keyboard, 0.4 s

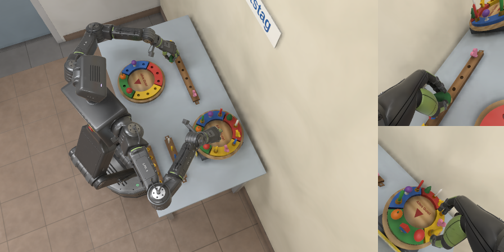R 119 1478 500, 4 100 3, 84 -5 55, 60, tips 15 9 125, 24 84 126, 6 84 125, -10 40 66, -21 39 60. L -95 1568 1029, 6 100 0, -100 6 4, 16, tips 15 -30 124, 23 -59 125, 6 -63 126, -10 -42 56, -22 -42 51. Base. Camera 1712, 1 93 36, 100 -1 0

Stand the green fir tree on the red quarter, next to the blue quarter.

L> a91 f3 w5 q1 x15 index 2 -2 0
